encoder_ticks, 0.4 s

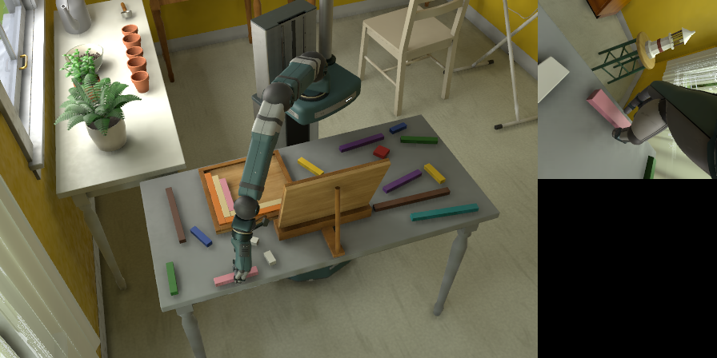R joints 59 67 63 14 -41, 430 -627 788, -29 -29 -91, 88 -45 -14, 21, tips 15 22 125, 15 72 126, 6 43 74. Torso joints 620. Base. Camera 1311 -1060 2216, -58 39 -72, 60 80 -5
2715,2810,2769,2208,1583,21,15,22,125,15,72,126,6,43,74,620,0,0,2048

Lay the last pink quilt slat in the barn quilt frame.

2715,2827,2760,2199,1582,21,16,22,125,15,71,125,6,44,73,620,0,0,2048
